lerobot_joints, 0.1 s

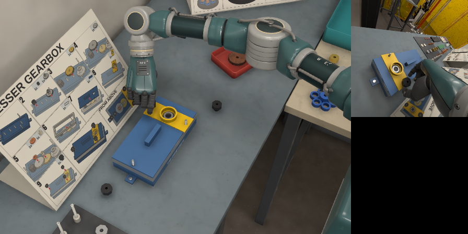R joints 79 26 -80 38 116 -98 -109, 622 -164 76, 0 2 -100, -53 85 2, 23, tips 15 20 124, 15 73 125, 7 43 74, -10 40 66, -21 39 60. Torso joints 710. Base. Camera 171 486 1043, 30 -53 -79, -87 -50 0
{"j1.pos": 78.9, "j2.pos": 25.7, "j3.pos": -80.2, "j4.pos": 38.2, "j5.pos": 115.8, "j6.pos": -97.7, "j7.pos": -108.9, "grip.pos": 24, "thumb_x.pos": 14.7, "thumb_y.pos": 20.4, "thumb_z.pos": 123.9, "index_x.pos": 14.9, "index_y.pos": 73.2, "index_z.pos": 125.2, "middle_x.pos": 6.7, "middle_y.pos": 43.4, "middle_z.pos": 73.8, "ring_x.pos": -9.8, "ring_y.pos": 39.9, "ring_z.pos": 66.2, "little_x.pos": -21.4, "little_y.pos": 39.3, "little_z.pos": 59.5, "t1.pos": 709.7, "forward.pos": 0.0, "left.pos": 0.0, "turn_left.pos": 0.0}

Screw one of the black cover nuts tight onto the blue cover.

{"j1.pos": 79.2, "j2.pos": 25.6, "j3.pos": -80.6, "j4.pos": 38.2, "j5.pos": 115.3, "j6.pos": -97.8, "j7.pos": -109.1, "grip.pos": 24, "thumb_x.pos": 14.3, "thumb_y.pos": 20.2, "thumb_z.pos": 123.9, "index_x.pos": 14.8, "index_y.pos": 73.2, "index_z.pos": 125.1, "middle_x.pos": 6.6, "middle_y.pos": 43.5, "middle_z.pos": 74.0, "ring_x.pos": -9.8, "ring_y.pos": 40.0, "ring_z.pos": 66.3, "little_x.pos": -20.9, "little_y.pos": 39.3, "little_z.pos": 59.3, "t1.pos": 709.7, "forward.pos": 0.0, "left.pos": 0.0, "turn_left.pos": 0.0}
